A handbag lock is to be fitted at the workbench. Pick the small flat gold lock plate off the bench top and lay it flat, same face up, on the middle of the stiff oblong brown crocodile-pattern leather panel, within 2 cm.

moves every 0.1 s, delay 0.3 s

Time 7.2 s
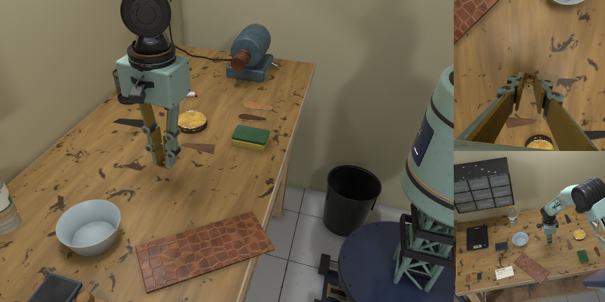C538 R466632408499600501409498542021e534451419

R525504450
R524507451
R523511452
R522515454
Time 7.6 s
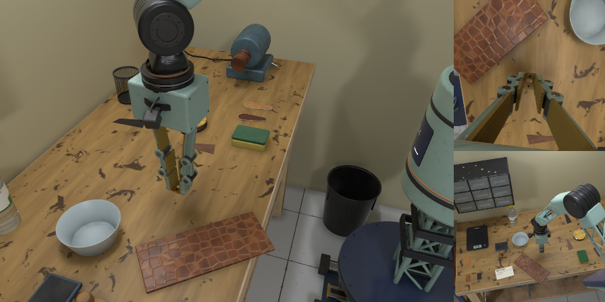C538 R477632386499600501409499542021e540449404

R518518463
R513519475
R507518486
R503515493
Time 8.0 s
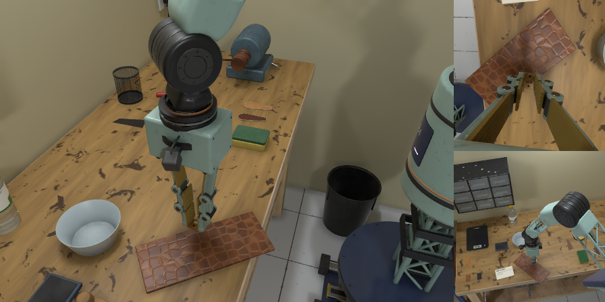C538 R486638367500600502409499542021e542452390

R501509498
R500505500
R500502500
hold
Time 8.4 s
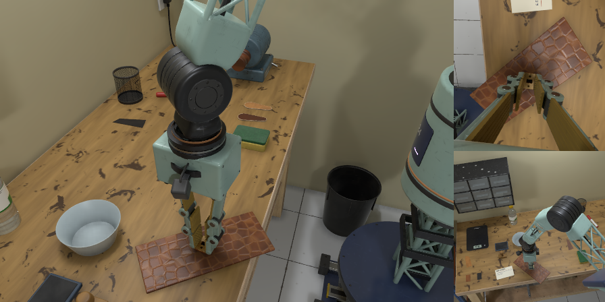C538 R488644363500600500409500542021e540456386

hold
hold
R500500500500500500510
R500500500500500500506
hold
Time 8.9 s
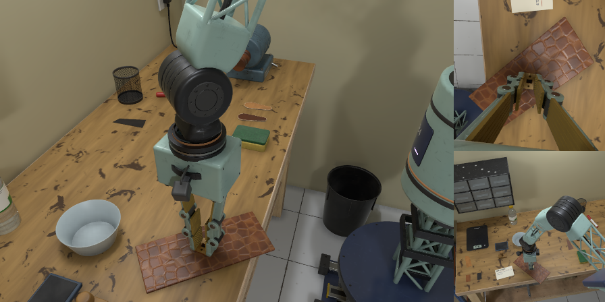C538 R488645363500600500409500542021e540457386

hold
R500497500
R500490500
R500479500500500500532
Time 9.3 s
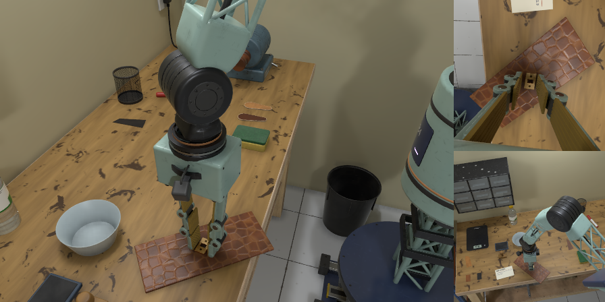C538 R488645363500600500409500542028e540456386

R500468500
R500461500
R500459500
R500464500
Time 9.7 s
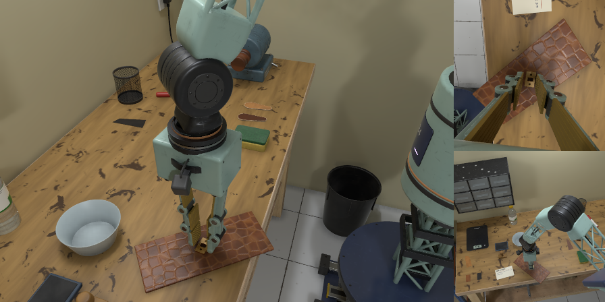C538 R488638363500600500409500542027e544450388

R500472500
R500481500
R500489500
R500495500
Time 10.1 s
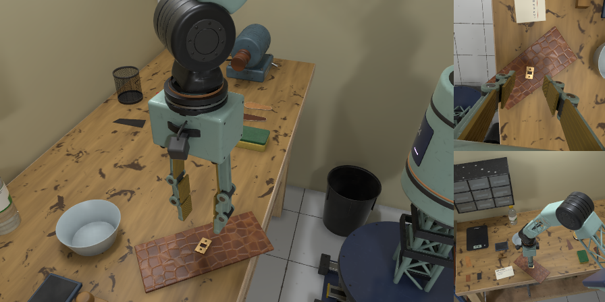C538 R488622363499600500409499542059e553441392

hold
hold
hold
hold
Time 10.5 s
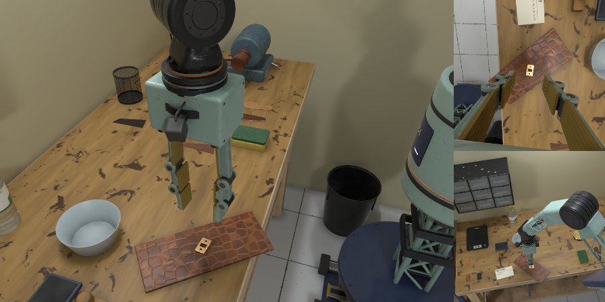C538 R488617363500600500409500542059e554439393

hold
hold
hold
hold
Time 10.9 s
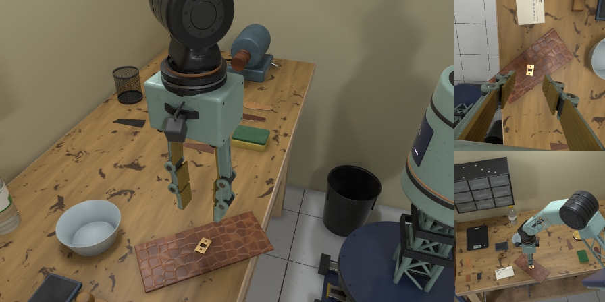C538 R488617363500600500409500542059e554439393

hold
hold
hold
hold
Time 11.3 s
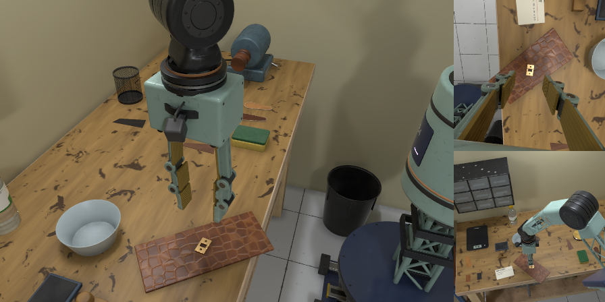C538 R488617363500600500409500542059e554439393

done
